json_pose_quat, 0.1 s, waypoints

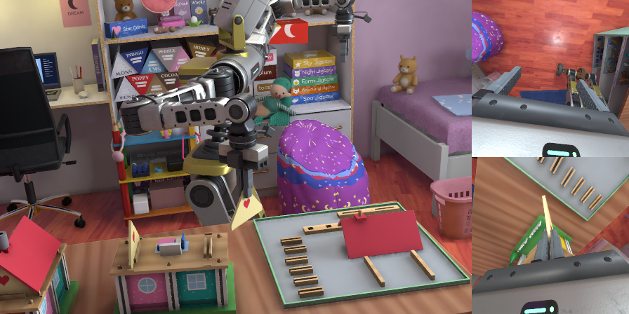R 200 -553 1027, 0 -3 -100, 93 -36 1, 5. L 362 420 1151, 0 0 -100, 0 -100 0, 110. Base. Camera 518 -1765 1608, -25 90 -36, 97 24 -6
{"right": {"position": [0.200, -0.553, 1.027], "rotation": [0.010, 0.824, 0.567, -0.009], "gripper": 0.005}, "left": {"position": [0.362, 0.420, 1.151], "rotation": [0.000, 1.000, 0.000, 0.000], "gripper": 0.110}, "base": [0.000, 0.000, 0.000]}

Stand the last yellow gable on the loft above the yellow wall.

{"right": {"position": [0.178, -0.594, 1.039], "rotation": [0.014, 0.755, 0.656, -0.013], "gripper": 0.000}, "left": {"position": [0.363, 0.420, 1.151]}}
